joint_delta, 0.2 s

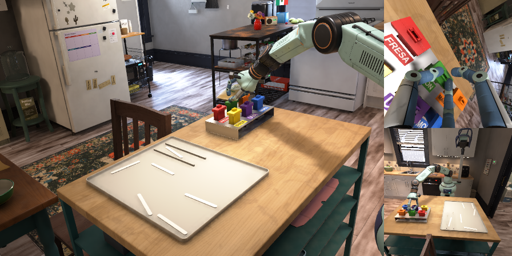R joints 28 61 51 49 33 -4, 763 -303 120, 69 6 -72, 40 -86 32, 19, tips 0 -19 146, 13 8 145, -15 11 147. Torso joints 306. Base. Camera -30 792 574, 63 -66 -40, -74 -67 -6

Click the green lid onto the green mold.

R499515490503498497496t500501499i500500500m503496499 B500500500
